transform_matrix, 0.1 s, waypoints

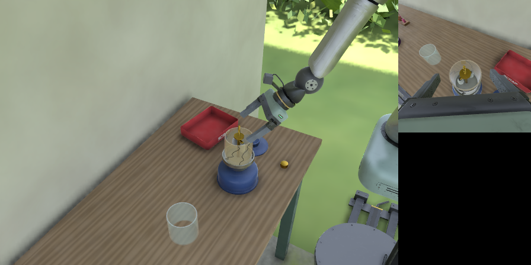R 469 279 237, 60 44 -66, 59 -81 0, 110. Base. Camera 117 1059 940, 43 -63 -65, -85 -53 -5
matrix: 0.532 0.593 0.605 0.469 0.393 -0.805 0.444 0.279 0.750 0.002 -0.661 0.237; gripper: 0.110
base: 0.000 0.000 0.000

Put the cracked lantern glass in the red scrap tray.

matrix: 0.535 0.582 0.612 0.477 0.383 -0.813 0.438 0.284 0.753 0.000 -0.658 0.216
